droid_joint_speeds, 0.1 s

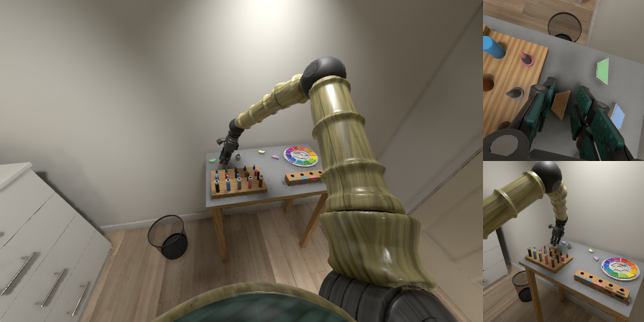R joints 121 29 22 83 -18 -41 106, 877 -279 59, 10 36 -93, 96 -29 -1, 32. Torso joints 606. Camera 128 -38 666, 71 -34 -62, -43 -90 0

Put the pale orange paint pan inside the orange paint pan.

[-0.09, -0.01, 0.00, -0.02, 0.02, 0.07, -0.04, 0.72, 0.001]
